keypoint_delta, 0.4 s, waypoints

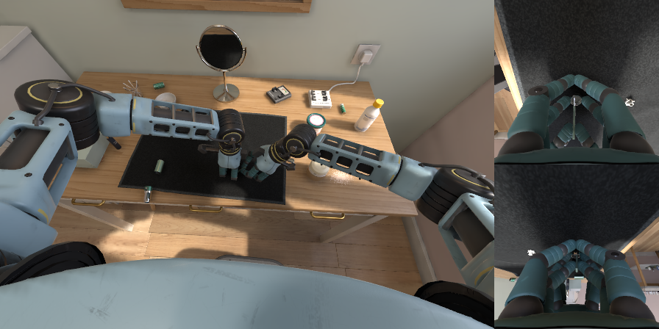R 6 582 309, -56 82 6, -10 0 -99, 0, tips 19 -7 131, 19 6 130, -19 8 131, -19 -8 131. L -58 598 319, -7 100 0, 10 0 100, 0, tips 19 3 132, 19 -9 132, -19 -17 131, -19 16 131. Base. Head 6 60. Camera 618, 0 87 49, 100 0 0

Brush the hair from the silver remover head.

R500501501t500502499i500497499m500495499r500505499 L500500500t500493497i500511496m500507498r500493498 B500500500
